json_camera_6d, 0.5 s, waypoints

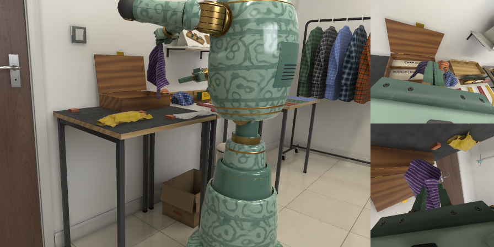R -22 -228 1540, -96 25 -8, 14 22 -96, 28. L -139 -423 1515, -47 21 86, 84 -21 51, 2. Base. Camera 1094, 4 -97 -22
{"right": {"position": [-0.022, -0.228, 1.540], "rotation": [0.227, 0.941, 0.249, 0.141, 0.222, -0.965], "gripper": 0.028}, "left": {"position": [-0.139, -0.423, 1.515], "rotation": [-0.281, -0.956, 0.077, 0.838, -0.206, 0.505], "gripper": 0.002}, "base": [0.000, 0.000, 0.000]}

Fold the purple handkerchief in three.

{"right": {"position": [-0.031, -0.228, 1.538], "rotation": [0.222, 0.935, 0.277, 0.248, 0.221, -0.943], "gripper": 0.028}, "left": {"position": [-0.138, -0.422, 1.513], "rotation": [-0.210, -0.968, 0.139, 0.936, -0.158, 0.315], "gripper": 0.003}, "base": [0.000, 0.000, 0.000]}
